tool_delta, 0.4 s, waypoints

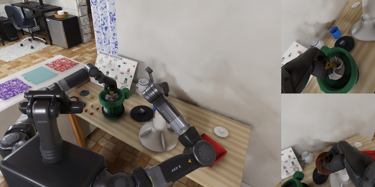R 90 562 791, -32 62 72, 91 0 40, 11, tips 15 29 124, 15 65 125, 7 45 63, -10 43 56, -22 42 51. L -186 729 966, 0 100 0, -87 0 -49, 9, tips 17 -30 124, 17 -64 125, 7 -44 64, -10 -41 57, -21 -41 52. Base. Camera 928, 1 61 80, 100 -2 0

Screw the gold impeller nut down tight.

R500501500500500500489t503522493i504476491r500500501l500500500 L500499500500501571491t500478492i502523491m500499498r500499498l500500500 B500500500
